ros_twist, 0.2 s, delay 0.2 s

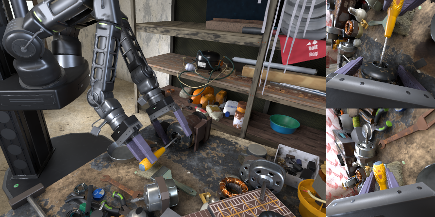R 451 -438 57, 59 -52 -63, -46 42 -78, 31. L 556 -318 62, 46 -45 -76, -56 52 -65, 110. Camera 439 -936 496, 9 89 -45, 100 -9 2

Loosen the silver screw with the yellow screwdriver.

right_twist: {linear: {x: -0.001, y: 0.003, z: -0.002}, angular: {x: 0.63, y: 0.70, z: 0.00}}
right_gripper: {position: 0.000}
left_twist: {linear: {x: 0.000, y: -0.001, z: -0.002}, angular: {x: -0.01, y: 0.02, z: -0.02}}
left_gripper: {position: 0.110}
